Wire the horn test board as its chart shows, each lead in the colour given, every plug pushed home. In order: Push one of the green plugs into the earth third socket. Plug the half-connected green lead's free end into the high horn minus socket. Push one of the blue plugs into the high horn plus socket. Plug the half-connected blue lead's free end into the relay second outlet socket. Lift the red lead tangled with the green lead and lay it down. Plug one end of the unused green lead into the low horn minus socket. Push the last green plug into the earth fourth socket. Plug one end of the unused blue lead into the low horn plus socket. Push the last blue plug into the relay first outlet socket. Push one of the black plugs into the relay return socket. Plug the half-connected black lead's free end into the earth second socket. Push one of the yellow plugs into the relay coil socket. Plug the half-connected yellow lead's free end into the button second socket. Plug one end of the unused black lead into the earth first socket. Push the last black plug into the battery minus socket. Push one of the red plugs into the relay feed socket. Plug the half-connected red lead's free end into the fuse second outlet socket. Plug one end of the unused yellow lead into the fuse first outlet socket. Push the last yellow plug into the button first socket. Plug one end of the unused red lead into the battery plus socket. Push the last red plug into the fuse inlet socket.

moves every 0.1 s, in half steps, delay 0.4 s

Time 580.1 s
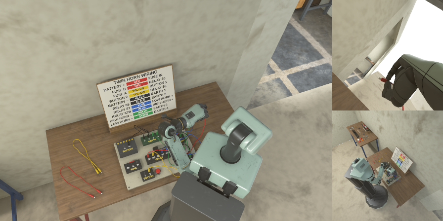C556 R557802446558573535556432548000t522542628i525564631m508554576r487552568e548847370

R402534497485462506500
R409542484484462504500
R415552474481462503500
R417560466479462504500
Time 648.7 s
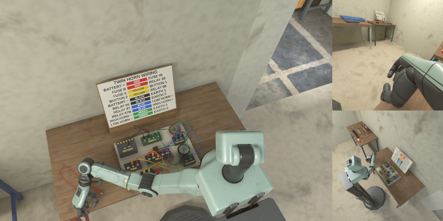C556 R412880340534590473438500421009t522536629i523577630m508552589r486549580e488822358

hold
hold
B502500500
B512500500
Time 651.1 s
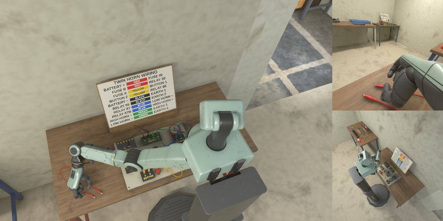C556 R402883367539588473444499417009t522536629i523577630m508552589r486549580e473817386

R502512499
hold
R500502500
hold
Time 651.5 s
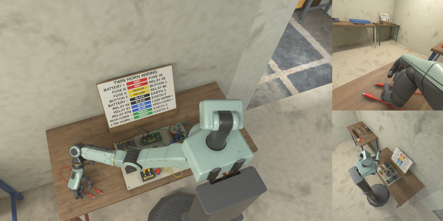C556 R402887366539588473443500418009t522536629i523577630m508552589r486549580e473816386

hold
R504504498
R508510494
R512518489
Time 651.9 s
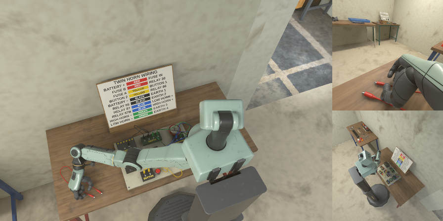C556 R402888366539588473443500418009t522536629i523577630m508552589r486549580e472816386

R514522488
R512522492
R507520496
R504516498
R500510500
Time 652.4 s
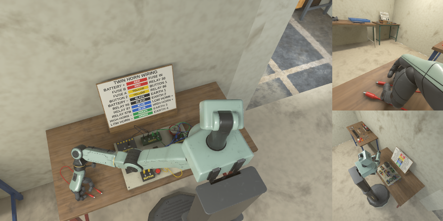C556 R404891365539588473443500418009t522536629i523577630m508552589r486549580e475818385

R500506500
Rt499501500i500499500
R502504499500498500500t499503499i500496499m500500498r500500498
Rt500506498i501494498m500500496r500500496
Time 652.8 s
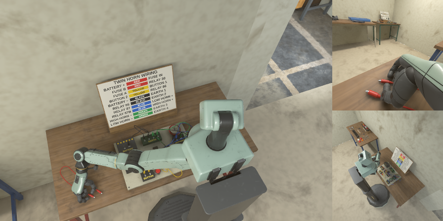C556 R405895364539588473443500418009t523536628i523577630m508552589r486549580e474818385

hold
Rm500500496r500500497
Rt499496502i499505502m500500503r500500504
Rt498494503m500499504
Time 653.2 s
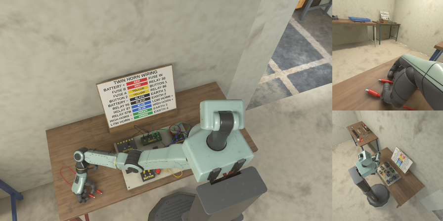C556 R405895364539588474444500417007t523537628i524574630m508552588r486549578e474818385

Rt498494503
Rt498495502i499503501m499501502r500500501
Rt498495502
hold
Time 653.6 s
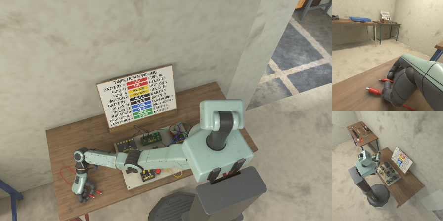C556 R405895364539588474444500417004t523540627i524573629m508552586r486549578e474818385

Ri500501501
hold
hold
Rt498497502
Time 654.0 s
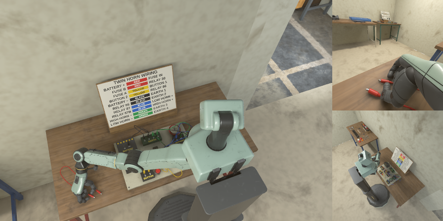C556 R405895364539588474444500417009t523537628i523577630m508552589r486549580e474818385

hold
hold
Ri499500500
hold
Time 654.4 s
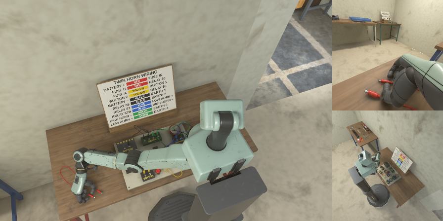C556 R405895364539588474444500417009t523536629i524577631m507552589r486549580e474818385

Ri500499500
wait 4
Rt498497501
hold
hold
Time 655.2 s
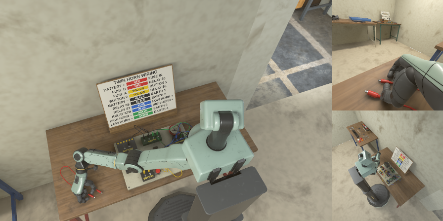C556 R405895364539588474444500417009t522536629i523576631m507552589r486549580e474818385

Rt498498500
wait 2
Rt498499500
Rt498499499
hold
Rt499500499
hold
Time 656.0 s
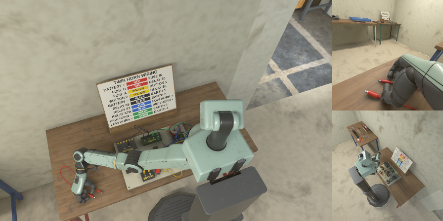C556 R405895364539588474444500417010t522536628i524576631m507552589r486549580e474818385

Rt500500501
Rt500499501i499499500
hold
hold
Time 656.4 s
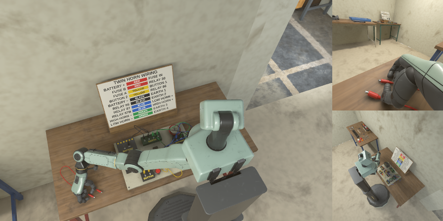C556 R405895364539588474444500417010t521535627i524576630m507552589r486549580e474818385

Rt500499500
hold
Rt501499500
hold
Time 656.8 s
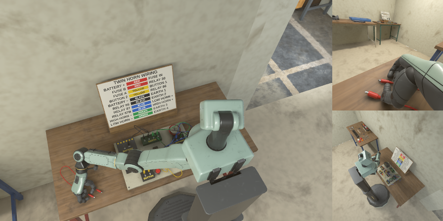C556 R405895364539588474444500417010t521535627i523576630m507552589r486549580e474818385

hold
hold
hold
hold
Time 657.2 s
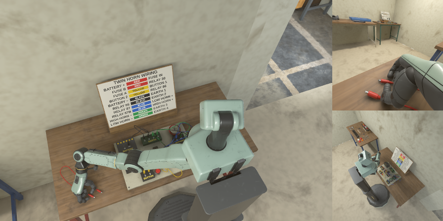C556 R405895364539588474444500417010t522535627i524576630m507552589r486549580e474818385

hold
hold
hold
hold
hold
Ri499500501
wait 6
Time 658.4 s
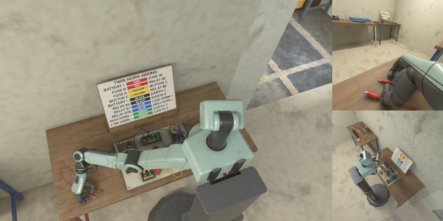C556 R405895364539588474444500417011t522534627i523576631m507552589r486549580e474818385

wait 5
R503502501
R503498501
R503490501
R500484500t500502501
R500478500i500500499
R500472500t500502501
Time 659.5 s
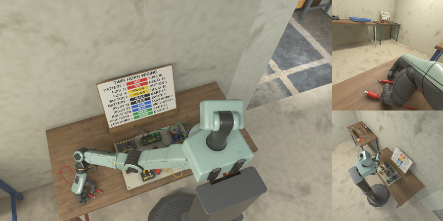C556 R405895364539588474444500417011t522534627i523576631m507552589r486549580e475818385

R500470500
R502472499
R502478499
R500486500
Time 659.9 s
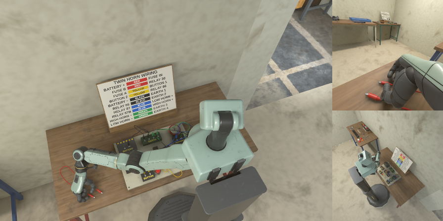C556 R405890364539588474444500417009t522536628i523576631m507552589r486549580e477821384

hold
hold
hold
R500498500
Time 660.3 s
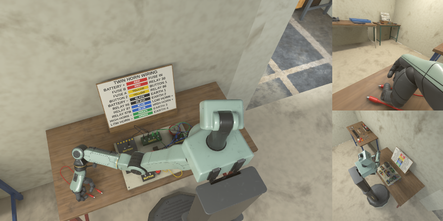C556 R405885364539588474444500417009t522536628i523577631m507552589r486549580e478822384

hold
hold
hold
hold
hold
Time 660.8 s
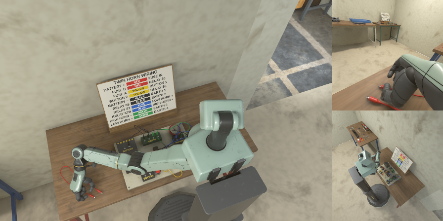C556 R405885364539588474444500417009t522536628i523577631m507552589r486549580e478822384

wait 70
R497504504
R496508505
R492510506
R490512507
R490512507500502500500
R494508505
hold
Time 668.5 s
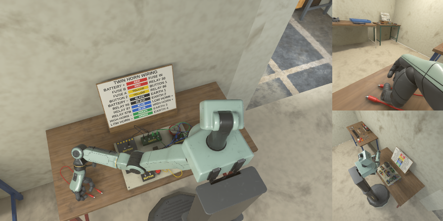C556 R404887365539588474444500417009t522536628i523577631m507552589r486549580e476820385

hold
hold
R503506496
R504512495500498500500
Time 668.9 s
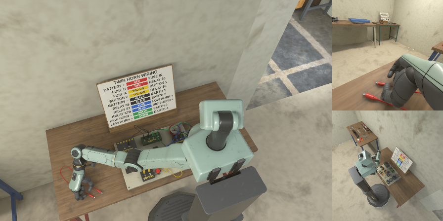C556 R403889366539588473443500418009t522536628i523577631m507552589r486549580e474817386

R508518494
R510520493
R511522494
R505520497
R504516498
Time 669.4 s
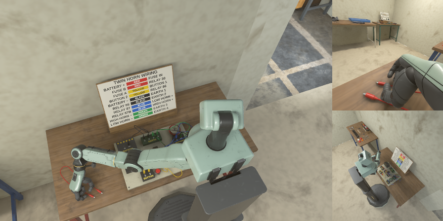C556 R404890365539588474444500417009t522536628i523577631m507552589r486549580e474817385

R500510500
R500506500t500499501
hold
hold
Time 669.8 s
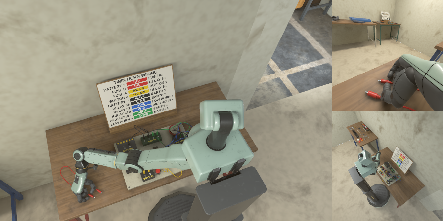C556 R405895364539588474444500417009t522536628i523577631m507552589r486549580e474818385

Rt499499501
hold
Ri500501501
Rt499501501i500499501
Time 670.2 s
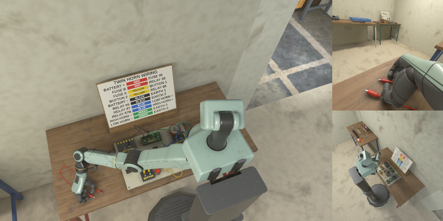C556 R405895364539588474444500417009t523536628i524576630m507552589r486549580e474817385

Rt499504501i500496501
Rt499504500i500495500
Ri500495500
Rt499502500i501495500
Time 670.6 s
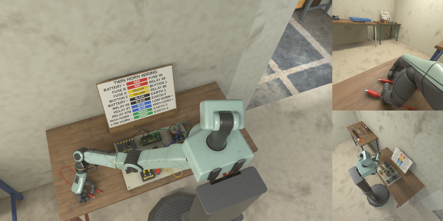C556 R405895364539588474444500417009t523536628i524576630m507552589r486549580e474817385

Ri501495500
Rt499502500i501495500
Rt499503500i500495500
R502506499t499500500i499500500
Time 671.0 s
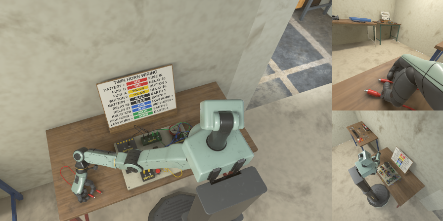C556 R405895364539588474444500417003t523540628i524571631m507552589r486549580e474817385

Rt499502500i500498499r500500499
Rt500504499i501496498m500500497r500500497
Rt500506498i501494497m501500496r500500496
hold
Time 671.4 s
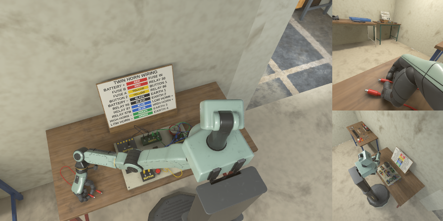C556 R405895364539588474444500417000t523541628i525566631m507552589r486549580e474817385

R502504499i501495498m500500496r500500497
R502502499m500500496r500500497
R502500499m500500496r500500497
R502498499m500500496r500501497
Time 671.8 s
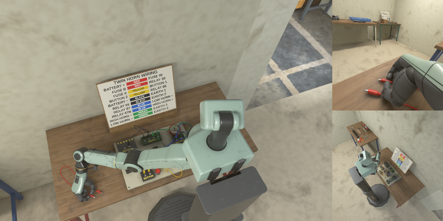C556 R405895364539588474444500417000t524541628i525565630m508552586r486549577e474817385

R502492499t500506498i501495498m500500496r500501497
R502486499m500500496r500501497
R500478500t500504499i500497499m500501497r500501497
R500474500t500503499m500501500r500501499
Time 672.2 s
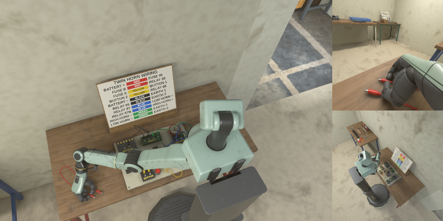C556 R405895364539588474444500417000t523542628i525565630m508553581r486549573e474818385

R500470500m500500502r500500501
R500470500m500500503
R500476500r500500502
R500484500
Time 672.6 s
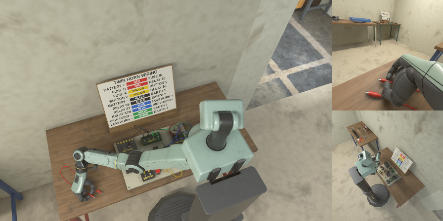C556 R405892364539588474444500417000t523542629i525565631m508553577r486550569e476820384

hold
R500498500
hold
hold
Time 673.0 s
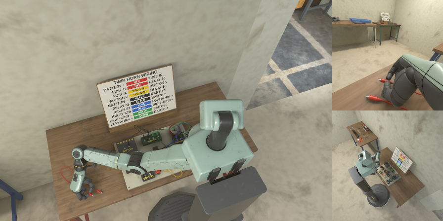C556 R405886364539588474444500417000t523542629i525565631m508553579r486550571e478822384

R500490504502504504500t500504498m500500501
R500478509503510505500i501496498m500500499r500500499
R502466512504518507500t500505498i501495498m500500498r500500498
R501458515506522508500t500506498m500500497r500501497
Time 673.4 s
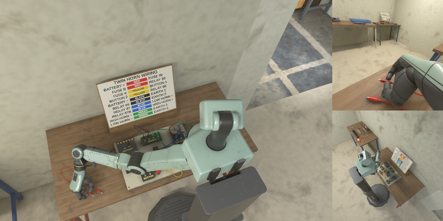C556 R405885364539588474444500417000t523542629i525565631m508553580r486551571e478821384

R503454519507524510500t500507497i501494497
R504446521508528512500t500508496i501493496m500501498
R502442521510530511500t500509496i501492495r500500499
R503436523513532511500i502491495
